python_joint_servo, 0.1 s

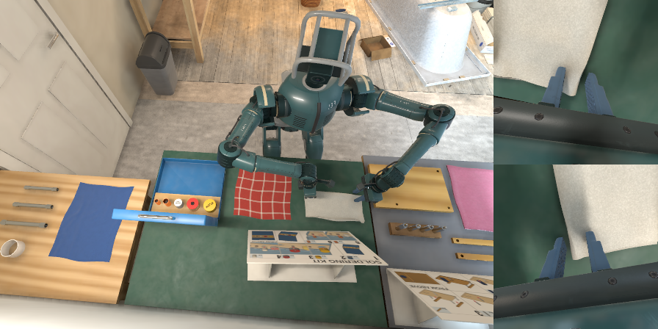R joints 106 34 -104 112 -78 66 -6, 411 -54 857, 4 25 -97, 99 -17 0, 30. L joints 114 42 -118 102 -63 65 -50, 456 144 857, -4 -26 -97, -98 17 -1, 30. Torso joints 259. Base. Camera 756 -372 1899, -45 5 -89, 13 99 -1
right.servo_j([1.851, 0.599, -1.817, 1.953, -1.358, 1.151, -0.101])
right.gripper.move(0.030)
left.servo_j([1.995, 0.728, -2.058, 1.778, -1.097, 1.142, -0.875])
left.gripper.move(0.030)
torso.move(0.259)
base.move(0.000, 0.000, 0.000)

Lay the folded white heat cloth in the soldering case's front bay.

right.servo_j([1.846, 0.597, -1.820, 1.950, -1.360, 1.149, -0.102])
left.servo_j([1.989, 0.726, -2.060, 1.775, -1.100, 1.138, -0.876])
